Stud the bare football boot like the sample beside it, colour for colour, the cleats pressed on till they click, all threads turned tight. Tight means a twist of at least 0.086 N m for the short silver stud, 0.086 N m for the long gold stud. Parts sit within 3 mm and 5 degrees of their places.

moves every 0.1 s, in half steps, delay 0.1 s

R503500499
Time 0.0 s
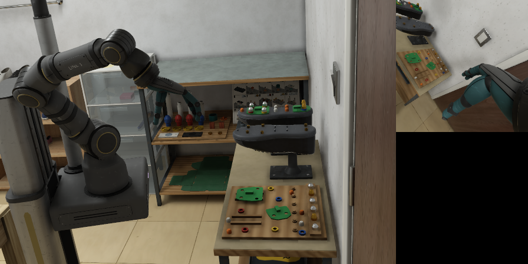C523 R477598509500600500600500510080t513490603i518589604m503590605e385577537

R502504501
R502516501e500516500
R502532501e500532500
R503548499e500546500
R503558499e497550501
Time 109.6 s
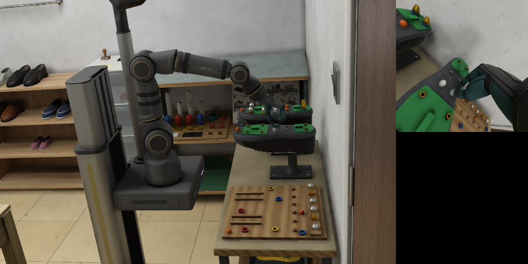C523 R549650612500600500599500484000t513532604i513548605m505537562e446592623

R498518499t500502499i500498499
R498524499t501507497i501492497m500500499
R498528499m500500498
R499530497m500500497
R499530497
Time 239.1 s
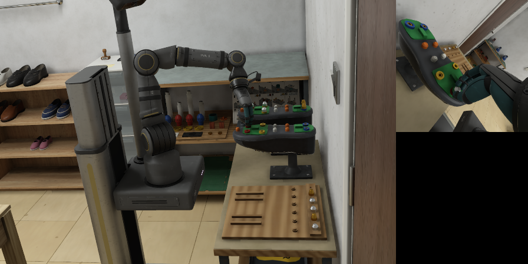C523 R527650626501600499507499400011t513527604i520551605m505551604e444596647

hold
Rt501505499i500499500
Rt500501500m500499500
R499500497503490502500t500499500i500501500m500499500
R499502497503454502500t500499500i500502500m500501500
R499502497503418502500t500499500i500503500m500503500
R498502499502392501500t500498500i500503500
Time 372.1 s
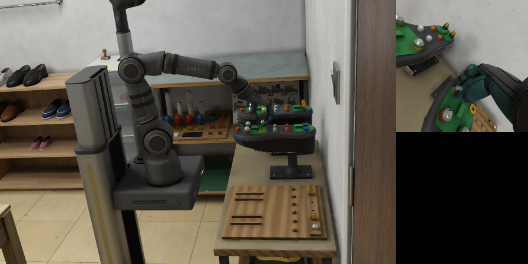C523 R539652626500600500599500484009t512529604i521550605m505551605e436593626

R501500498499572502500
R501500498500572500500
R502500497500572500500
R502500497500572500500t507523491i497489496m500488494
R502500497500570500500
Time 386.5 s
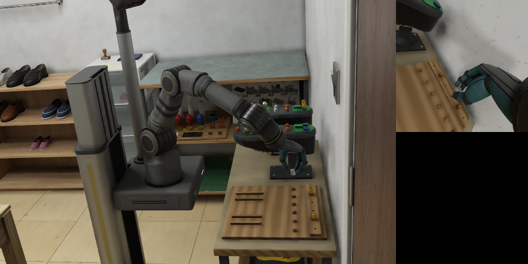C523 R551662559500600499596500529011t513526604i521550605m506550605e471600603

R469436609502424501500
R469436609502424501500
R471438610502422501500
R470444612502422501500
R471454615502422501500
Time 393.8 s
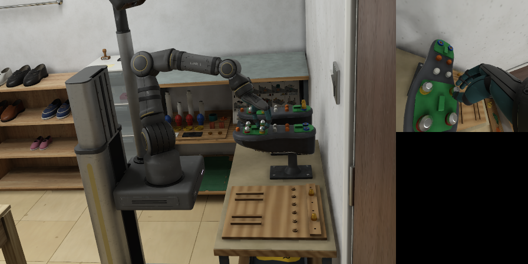C523 R537650611500600501586500449017t513525604i520554605m505556606e439596645

R502504497500366500500m500500499
R502502497500366500500i500501500
R502502497501366498500
R501502496501366498500
R501502496501366498500t500503500i500497500m500497500
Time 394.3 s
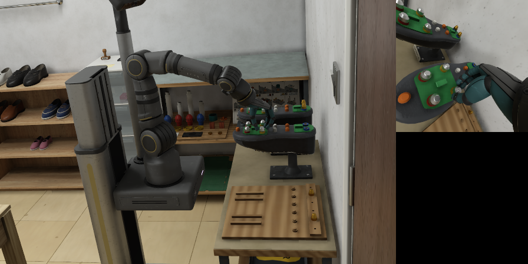C523 R537651611499600500588501548021t513523605i520556605m505557605e448592625

R502502497501366498500t500505500i500495500m500495500
R501502498501374498500t500505500i500495500
R501502498501414498500t500501500i500494500m500495500
R501502498500466500500i500494500m500495500
R500502500500534500500i500499500m500495500
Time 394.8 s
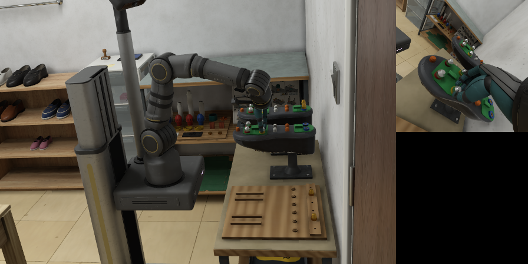C523 R537651610500600500519500598013t513525605i521551606m505551605e465595616

R498502499499588502500t500505499i499497499m500500499
R498500499500620500500t501510497i499496498m500499498
R498500499500630500500t501512497i499495498
R498500499500632500500m500496498
R500500500498634499500t502509498e415506571
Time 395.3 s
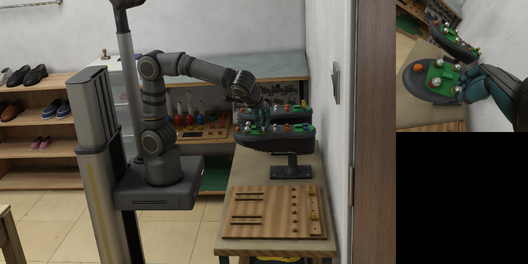C523 R537652610499600500579500561011t512527604i521550606m505551605e447592626

R500498500498634499500t503509498
R500498500498634499500
R502498501498632499500
R502498501498634499500e520530609
R503498499498634499500
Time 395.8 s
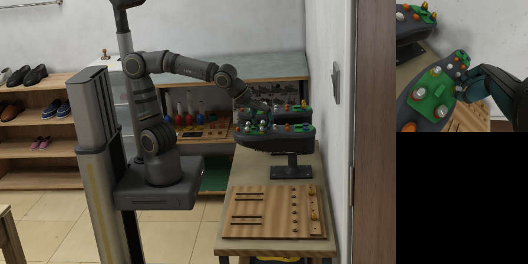C523 R537651611499600501593501463011t512527605i521551606m506551605e439596645

R503500499497634501500e575544609
R503500499497634501500
R503500499499626502500t503506499i499495499m499496499
R501500498500588500500t501502500i500498500m500499500
R501500498500536500500t500499500i500501500m500501500
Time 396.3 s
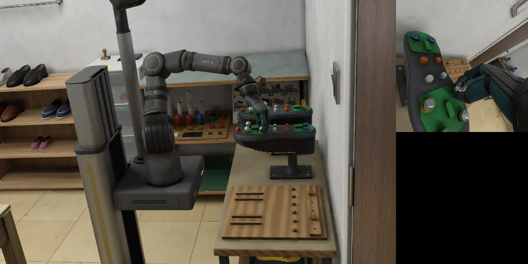C523 R537651611500600500519500402011t512527605i521550606m505551605e457605664

R501498498500466500500i500502500m501502500
R501496498500412500500t500498500i500503500m500502500e422464459
R500496500502380501500t500498500i500503500m500503500
R498498499500370500500t500496500i500504500m500504500
R499500497500368500500
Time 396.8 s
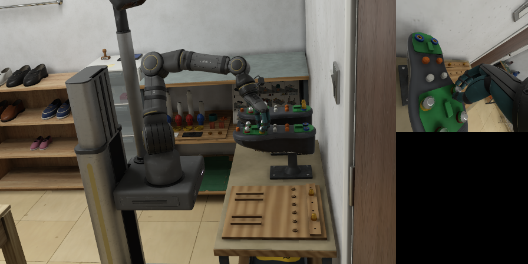C523 R537651611500600500558500419017t512524605i521553606m506554605e443598653

R499502497500366500500t500498500i500503500m500501500e453468393
R502502497499366502500t501500500i499501500
R502502497500366500500
R502500497500366500500
R502500497501366498500
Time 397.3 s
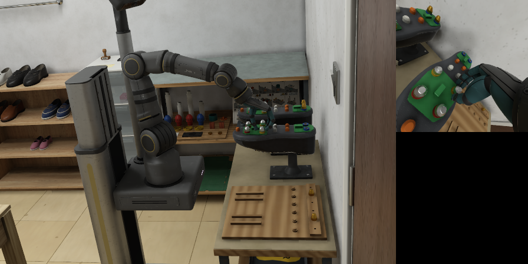C523 R537651611499600501600501509022t512522605i520556606m506556605e440593631

R502500497499366497500
R502502497499366497500t500505500i500495500m500497500
R502502497501366498500t500507500i500493500m500495500
R502502497502374501500i500493500m500495500
R499502497502414501500t500502499i500492499m500494500
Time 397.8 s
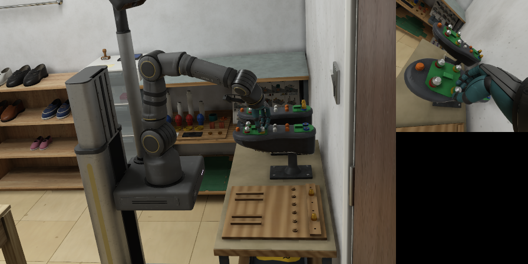C523 R537651611500600500543500590015t513525605i520552606m506553605e461594618

R501502498500464500500i500497499m500494500
R498500499500534500500t500505499i499496499m500499500
R498500499500588500500t501511497i499495498m500499498
R498500499498620499500t501514497i499494498m499498498
R500500500498630499500t502511497
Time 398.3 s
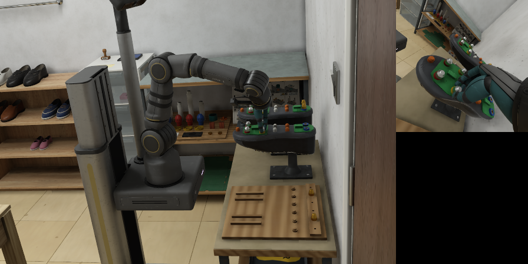C523 R537652610500600500548500588011t512526605i521550606m506551606e455592621

R500500500500632500500t503511497m499496498
R500500500500634500500i498494498m500495498e414506563
R500500500500634500500
R500498500498634499500
R502498501498632499500
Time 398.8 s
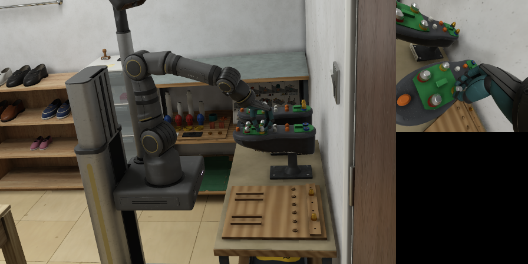C523 R537652611499600500600501503010t511527605i521550606m505551605e438593635

R503498499498632499500e518522600
R503500499498634499500
R503500499497634501500
R503500499497636501500e591536581
R501500498497628501500t503508498i499494498m500496498
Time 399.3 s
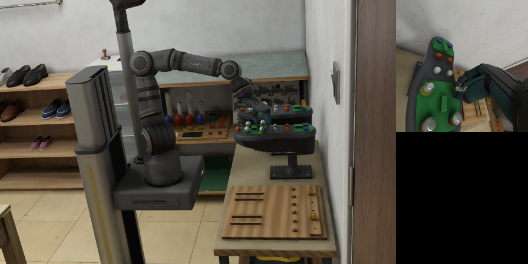C523 R537652611500600500554500416011t512527605i521550606m505551605e448599655

R501500498500588500500t501503500i500498500m500499500
R501500498500536500500t500499500i500501500m500501500
R501498498502466501500t500499500i500502500m500502500
R501496498502412501500t500498500i499503500m500502500
R498496499502380501500t500498500i500503500m500503500e406464436
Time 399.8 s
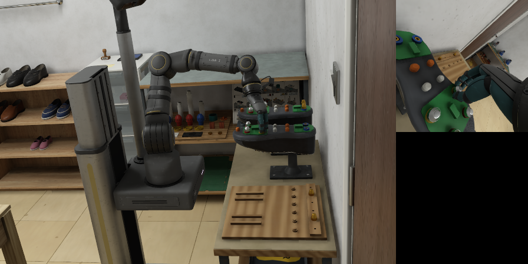C523 R537651611500600500523500403014t511525605i521552606m505553606e451600657

R499500497500368500500t500496500i500506500m500504500
R501500498500368500500t501497499i500504499
R501500498500366500500m500501499
R499500497500368500500t501500500
R501502496500366500500t501500500i499500500m500499500
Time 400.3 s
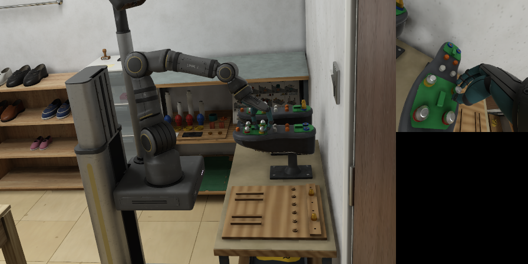C523 R537651611499600501595501468022t512522604i521557605m505557605e437594637

R503500495498366499500
R503500495499366497500
R502500497501366498500
R502502497501366498500t500503500i500497500m500497500
R502502497501366498500t500505500i500495500m500494500
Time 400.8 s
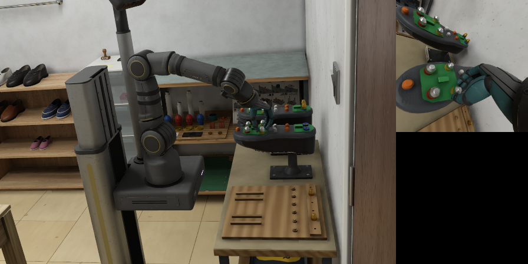C523 R537651611499600500576501565021t513522604i520557605m505556605e452592622

R501502498501374498500i500495500
R499502497500412500500t500505500i500495500m500494500
R500500500502456501500t500499500i500495500
R498500499t500503499i500498499m500498499
Rt500507498i499497499m500497498
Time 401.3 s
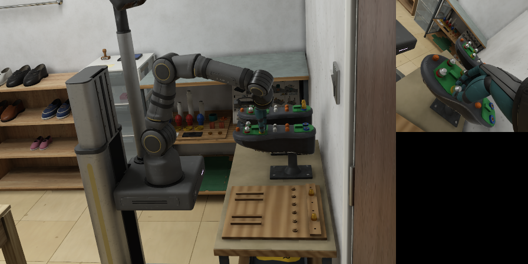C523 R537651611500600500516500599013t513525605i520551606m505550606e466595617

Rt501510497i499497498
R499500497500508500500m500497498
R498500499498546499500
R498500499498590499500m500496498
R498498499498620499500t501507498
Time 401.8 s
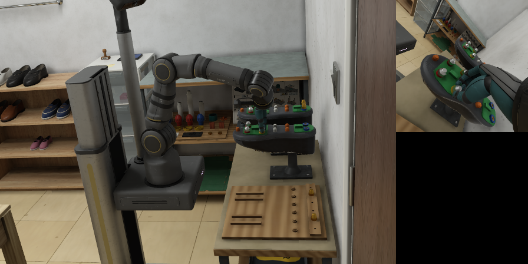C523 R537652610500600500531500595011t513527604i520552605m506550605e460593619

R500498500500632500500
R500500500500634500500e397498552
R500500500500634500500
R500500500500634500500
R500498500499634497500
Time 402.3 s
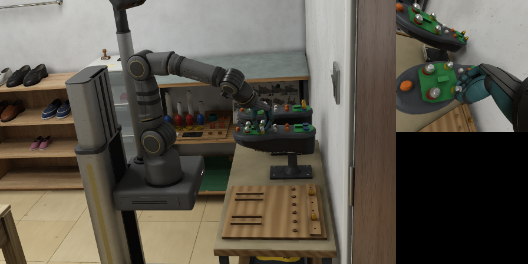C523 R537652610499600500597501524011t512527604i520552605m506550605e440593630

R500498500499634497500
R502498501498634499500e515518594
R502500501498636499500
R502500501497636501500
R503500499496636499500e585520560
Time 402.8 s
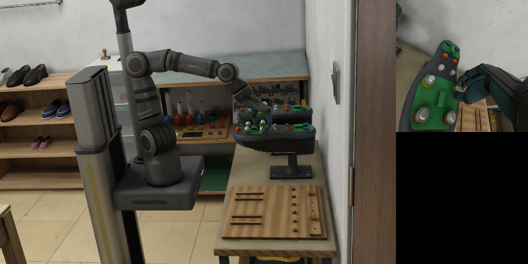C523 R537652611499600501570501429012t512527604i520552605m506551605e443596648

R503500499498628499500t501505499m499496499
R503500499498588499500t500502500i500499500m500499500
R503500499500536500500t500499500i500501500m500501500
R501498498500466500500i500502500m501502500
R501498498500412500500t501498500i500503500m500502500e428482467
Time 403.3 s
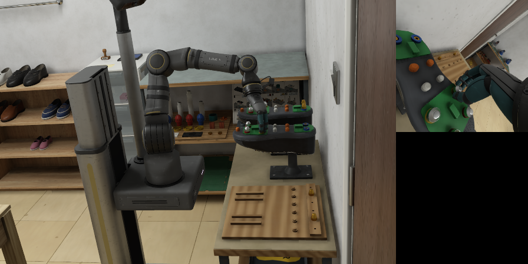C523 R537652611500600500511500401014t511525604i520552605m506552606e454599653

R498498499502380501500t501498500i500503500m500502500
R498498499500370500500m500502500
R501498498500368500500t500499500
R502498497500366500500
R502498497500366500500
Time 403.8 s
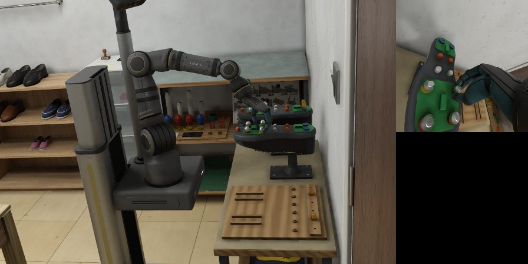C523 R537651611500600501586501449019t512523604i520555605m506555606e437594639

R501500496500366500500m500501500
R501500496499366497500
R502502497501366498500
R502502497501366498500t500499500
R502502497501366498500t500503500i500498500m500496499
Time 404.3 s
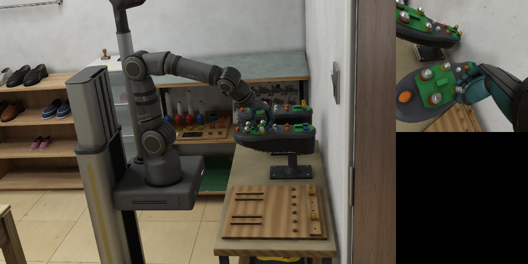C523 R537651611499600500588501548019t512523604i520555605m506556606e447592624

R502502497501366498500t500505500i500496500m500494499
R502502497501374498500i500496500
R501502498501412498500t500502500i500496500m499495500
R500500500500464500500t500501500i500499500m499500500
R498500499500534500500t501505498i500498499m500499499
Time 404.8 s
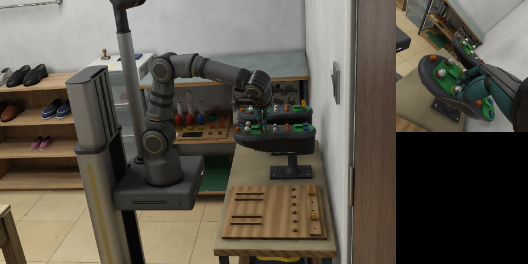C523 R537652610500600500518500598013t513526605i520552606m505550605e466595618

R498500499499588502500t501510497i499497498m500498498
R498498499500622500500t501509497i499497499m500497499
R499498502500632500500t501508498i499496499
R499498502500634500500e392496544
R500500500498634499500
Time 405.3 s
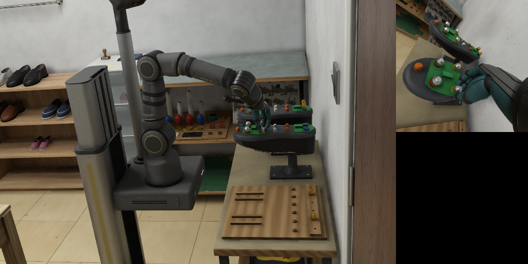C523 R537652610499600500579501561012t512527604i520552605m505551605e446592624

R500500500498632499500
R500498500499630497500
R502498501499630497500
R502498501498632499500e512514584
R503500499497634501500
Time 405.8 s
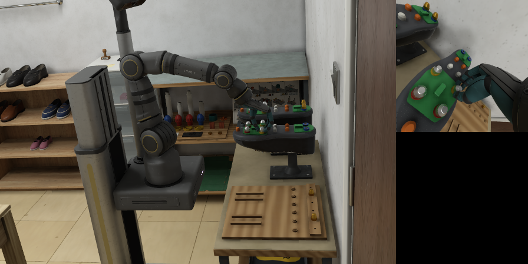C523 R537652611499600501594501465011t511528604i520552605m505551605e437594639

R503500499497634501500
R503500499497628498500e575506532
R504498498497622498500t503506498m500496498e586506515
R502498497498594499500t501503499i500498499m500498499
R502498497500554500500t500501500i500501500m500501500
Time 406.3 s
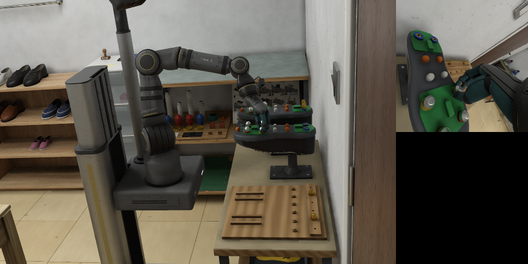C523 R537652611500600500523500403012t512527604i520552605m505551605e453596646

R501500498500492500500t500499500i500502500e495500504
R501498498500430500500i500503500m500503500e446498503
R500498500500388500500t501499500i500503500m500503500
R498496499500372500500t500498500m500503500
R499496497500368500500t500498500
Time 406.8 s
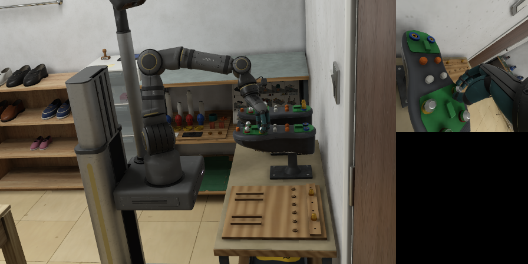C523 R537652611500600500552500414017t511525604i520555605m505554605e443595645

R501496496500368500500t501498500m500502500
R501498496500366500500
R501500496500366500500i500501500
R502500497500366500500
R503500495501366498500
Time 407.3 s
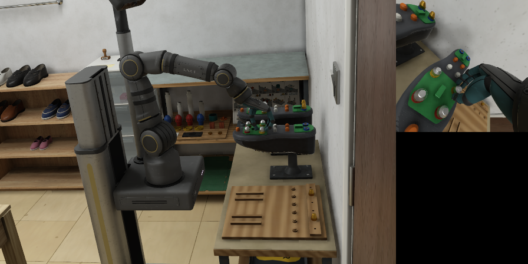C523 R537651611499600500600501500020t512523604i520556605m505556605e438593629

R503500495501366498500
R502500497501366498500
R501502498501366498500t500505500i500496500m500495500
R501502498501366498500
R501502498501396498500m500495500
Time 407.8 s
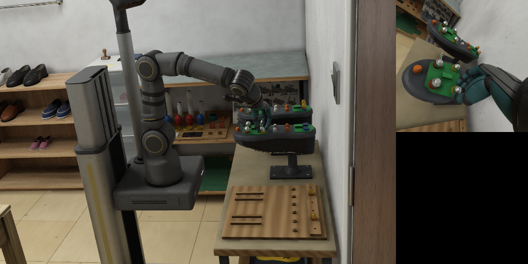C523 R537652610499600499550501586017t512525604i520555605m505555605e460593620

R501502498501440498500t500499500i500496500m500495500
R500500500500506500500i500496500m500497500
R498500499500568500500t500504499i500499500m500499499
R498500499500612500500t501510497i499499499m500499498
R498500499500630500500t501511497m500498498
